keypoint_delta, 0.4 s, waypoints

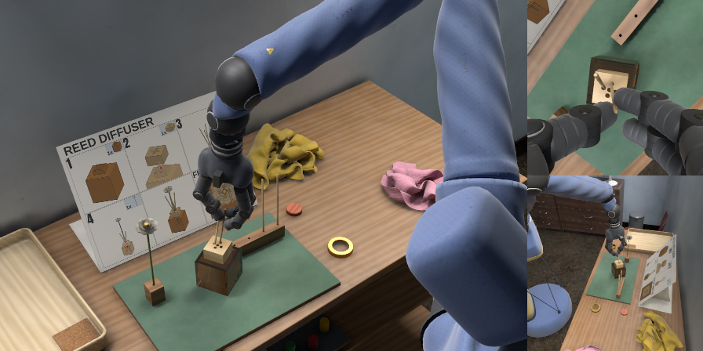R -86 1049 1138, -7 99 7, 94 9 -33, 0, tips 0 -10 175, 15 8 177, -15 18 178. Base. Camera 1263, 0 64 77, 100 0 0

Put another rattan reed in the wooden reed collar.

R500500500495500502505501498t500496500i500503500m500503500
